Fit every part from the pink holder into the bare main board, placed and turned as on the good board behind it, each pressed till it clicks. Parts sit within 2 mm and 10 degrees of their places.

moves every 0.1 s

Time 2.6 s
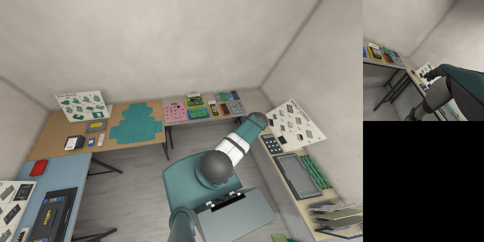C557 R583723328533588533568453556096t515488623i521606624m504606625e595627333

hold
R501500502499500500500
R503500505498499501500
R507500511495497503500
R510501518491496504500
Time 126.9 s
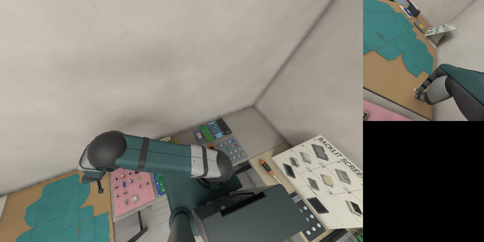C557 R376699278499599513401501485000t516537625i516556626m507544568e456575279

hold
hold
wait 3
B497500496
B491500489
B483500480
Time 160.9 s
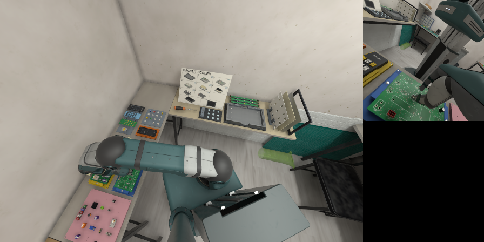C557 R418703291505599517596500471005t515533624i516561626m506544574e451590283

hold
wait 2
R501500500
Rt500495501i500506501m500499504
Rt500482503i499520503m499501520
Rt500467501i504532501m497528544
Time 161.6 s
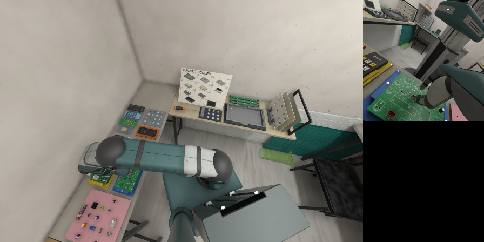C557 R418703291505599517596500471008t515531625i516564626m506543576e451590283

Rt501464499i508536498m498551546
Rt500470496i508526496m500558530
Rm502536509
Rt500492498i502505498m502520500
hold
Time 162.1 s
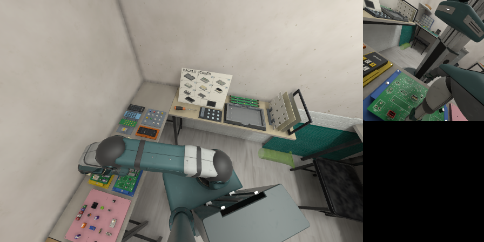C557 R418703291505599517596500471096t515488623i523605625m506601625e451590283

hold
R497496505499500499500t500505501i501496500m501493500
R494492510498500499500t500512501i501490500m501488500
R493490513497500499500t500516501m500488500
R494491511t500513500m500488500
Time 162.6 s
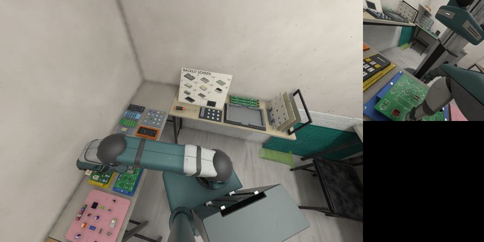C557 R416700294506599514596498472080t515498624i524592627m507595625e451591285

R497494506499500499500t500512500i500494499m500488500
Rt500513500i500490499m500488500
Rt500514500i500489500m500488500
Rt500512500i500489500m500488500
R500500500t500510500i500488500m500488500
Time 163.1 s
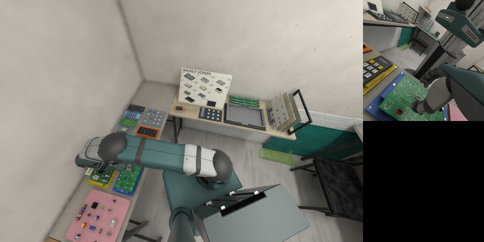C557 R415699296507599513596497471046t515517624i524580625m506578625e451591286

Rt500509500i500488500m500488500
Rt500509500i500488500m500495500
Rt500502500i500495500m500495500
Rt500503500i500495500m500497500
Rm500498499 B500500502
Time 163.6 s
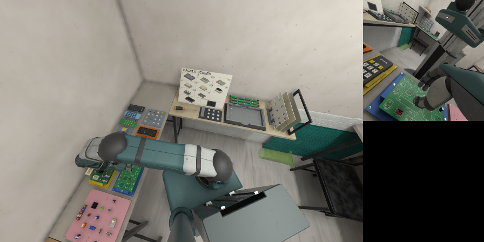C557 R415699296507599513596497471025t515526624i524566626m506566625e451591286

Rt501511497i499494498m500495498 B500500512
Rt500504499i499497499m500497499 B500500529
R500500498t501511497i499494499m500494499 B500500546
Rt499500500i500500501m500501500 B500500558
Rt500507498i500497499m500498499 B500500562
